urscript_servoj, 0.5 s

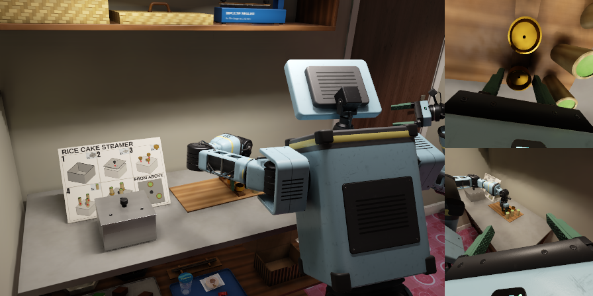R joints 42 58 63 132 -52 91 -17, 278 -347 1236, 59 77 -25, 80 -50 34, 110. L joints 112 40 -96 96 -95 82 62, 531 205 843, 0 0 -100, 9 -100 -1, 59. Torso joints 398. Base. Camera -856 716 1642, 88 -27 -38, -28 -96 4
servoj([0.7388, 1.0157, 1.0930, 2.3125, -0.9090, 1.5811, -0.2985]) # right
rq_move(0) # right
servoj([1.9556, 0.6903, -1.6672, 1.6678, -1.6612, 1.4274, 1.0769]) # left
rq_move(118) # left
set_torso([0.398])
set_base([0.000, 0.000, 0.0000])

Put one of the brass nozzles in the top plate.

servoj([0.7401, 1.0182, 1.0928, 2.3109, -0.9080, 1.5799, -0.2981]) # right
servoj([1.9550, 0.6903, -1.6737, 1.6662, -1.6644, 1.4173, 1.0766]) # left
rq_move(211) # left
set_torso([0.397])
set_base([0.000, 0.000, 0.0001])
